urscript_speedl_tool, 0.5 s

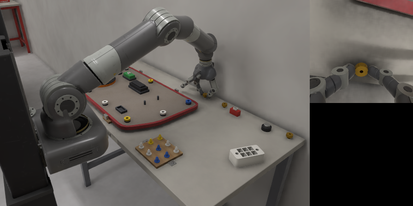R 252 630 1239, 9 98 16, -73 -4 68, 21, tips 0 -23 176, 30 125 157, 0 21 178, -30 125 157. Base. Camera 1516, -1 48 87, 100 2 0

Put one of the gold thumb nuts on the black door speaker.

speedl(in_tool([-0.005, 0.004, -0.033, 0.00, 0.00, 0.00]), a=5)
rq_move(251)
set_thumb([0.000, 0.043, -0.016])
set_index([0.000, -0.026, 0.021])
set_middle([0.000, -0.056, -0.026])
set_ring([0.000, -0.027, 0.022])
set_base([0.000, 0.000, 0.000])
